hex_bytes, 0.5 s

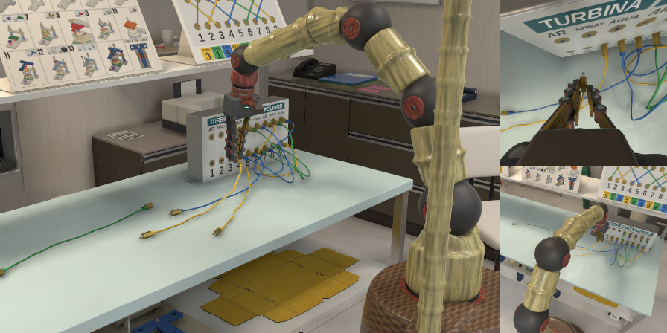R -39 545 1831, -10 99 13, 80 1 60, 13. Base. Camera 1467, 0 30 95, 100 0 0

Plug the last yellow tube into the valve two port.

9AE8B89E385781A633FFA800800800
